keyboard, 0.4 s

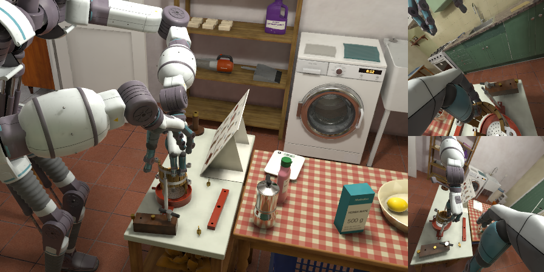R -89 689 972, -2 100 0, 68 1 74, 119, tips 21 -14 152, 30 130 154, 6 130 154. L -79 894 1175, -2 100 -1, -30 0 95, 1, tips 21 -45 153, 29 -66 155, 6 -67 154. Base. Camera 1061, 1 54 84, 100 -2 0

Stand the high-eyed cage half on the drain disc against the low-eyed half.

L> f40 x1
